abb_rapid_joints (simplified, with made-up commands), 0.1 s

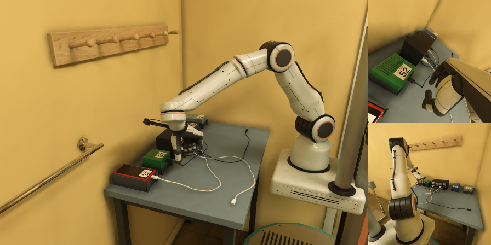R joints -42 30 89 -61 103 104, 534 261 64, 0 0 -100, 8 -100 0, 8, tips 25 45 154, 25 88 157, 9 62 105, -14 57 93, -31 56 84. Torso joints 417. Base. Camera 70 1157 620, 42 -83 -36, -89 -45 -2
MoveAbsJ [-41.6,30.3,89.0,-61.2,103.5,103.6], v10, fine, tool0;
g_MoveTo 8.2;
Set_thumb [24.5,45.4,154.3];
Set_index [24.9,88.3,156.6];
Set_middle [8.5,61.7,104.6];
Set_ring [-14.4,57.3,93.5];
Set_little [-30.8,56.0,84.2];
Set_torso [416.6];
Set_base [0.0,0.0,0.0];

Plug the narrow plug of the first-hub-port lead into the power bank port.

MoveAbsJ [-41.6,30.5,88.6,-61.2,104.1,103.1], v20, fine, tool0;
Set_thumb [24.7,45.5,154.3];
Set_index [24.7,87.8,156.4];
Set_middle [8.6,61.7,105.4];
Set_little [-29.8,55.1,84.6];
Set_base [0.1,0.0,0.0];
